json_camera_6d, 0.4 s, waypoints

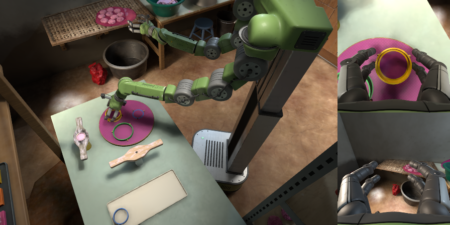R -220 -585 1421, -75 -53 40, 66 -60 45, 69, tips 18 -43 147, 18 43 146, -18 42 146, -18 -42 146. L -338 -1 1275, -50 52 69, 0 -80 60, 79, tips 18 48 147, 18 -48 146, -18 -50 147, -18 50 147. Base. Camera 1071, 0 -60 -80
{"right": {"position": [-0.220, -0.585, 1.421], "rotation": [-0.004, -0.598, -0.801, 0.659, -0.605, 0.448], "gripper": 0.069, "thumb": [0.018, -0.043, 0.147], "index": [0.018, 0.043, 0.146], "middle": [-0.018, 0.042, 0.146], "ring": [-0.018, -0.042, 0.146]}, "left": {"position": [-0.338, -0.001, 1.275], "rotation": [-0.865, -0.301, -0.401, 0.002, -0.802, 0.598], "gripper": 0.079, "thumb": [0.018, 0.048, 0.147], "index": [0.018, -0.048, 0.146], "middle": [-0.018, -0.050, 0.147], "ring": [-0.018, 0.050, 0.147]}, "base": [0.000, 0.000, 0.000]}

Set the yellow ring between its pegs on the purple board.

{"right": {"position": [-0.220, -0.585, 1.421], "rotation": [-0.004, -0.598, -0.801, 0.659, -0.605, 0.448], "gripper": 0.070, "thumb": [0.018, -0.043, 0.147], "index": [0.018, 0.043, 0.146], "middle": [-0.018, 0.043, 0.146], "ring": [-0.018, -0.043, 0.146]}, "left": {"position": [-0.337, 0.006, 1.285], "rotation": [-0.864, -0.302, -0.402, 0.003, -0.802, 0.597], "gripper": 0.087, "thumb": [0.018, 0.053, 0.147], "index": [0.018, -0.054, 0.146], "middle": [-0.018, -0.033, 0.146], "ring": [-0.018, 0.032, 0.146]}, "base": [0.000, 0.000, 0.000]}
